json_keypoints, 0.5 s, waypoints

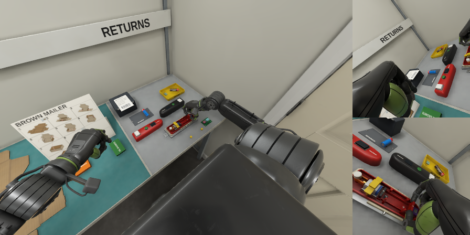R 387 -388 29, 1 10 -99, 100 1 1, 10, tips 18 29 107, 19 63 108, 6 45 62, -10 43 56, -22 41 51. L 405 14 180, 33 -35 -88, -63 61 -48, 0, tips 21 -44 80, 17 -47 124, 6 -44 74, -10 -40 66, -22 -38 60. Base. Head -39 52. Camera 80 -48 594, 49 -39 -78, -62 -78 0
{"right": {"points": [385.5, -399.5, 147.9, 371.9, -387.7, 28.3, 402.2, -387.4, 28.7], "thumb": [18.2, 29.0, 106.7], "index": [18.7, 63.4, 108.0], "middle": [6.4, 45.3, 62.4], "ring": [-10.1, 42.8, 55.8], "little": [-21.9, 41.4, 51.1]}, "left": {"points": [365.3, 56.0, 285.4, 399.2, 20.5, 175.4, 411.8, 8.4, 185.1], "thumb": [21.0, -43.8, 80.4], "index": [17.3, -47.4, 124.4], "middle": [6.1, -43.5, 74.1], "ring": [-10.1, -40.2, 66.1], "little": [-22.1, -38.5, 59.9]}, "base": [0.0, 0.0, 0.000], "head": [-0.673, 0.900]}

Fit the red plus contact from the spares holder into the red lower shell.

{"right": {"points": [385.3, -399.4, 141.9, 377.1, -387.7, 22.3, 397.1, -387.4, 22.7], "thumb": [18.7, 40.4, 101.1], "index": [20.2, 50.9, 101.4], "middle": [6.5, 44.4, 63.1], "ring": [-10.0, 41.9, 56.5], "little": [-21.0, 40.5, 51.4]}, "left": {"points": [365.3, 56.5, 285.4, 399.1, 21.0, 175.4, 411.8, 8.9, 185.0], "thumb": [21.2, -44.3, 80.5], "index": [17.0, -48.1, 124.9], "middle": [6.0, -43.3, 74.3], "ring": [-10.1, -40.3, 66.0], "little": [-22.3, -39.0, 60.7]}, "base": [-0.3, 0.0, 0.000], "head": [-0.667, 0.899]}
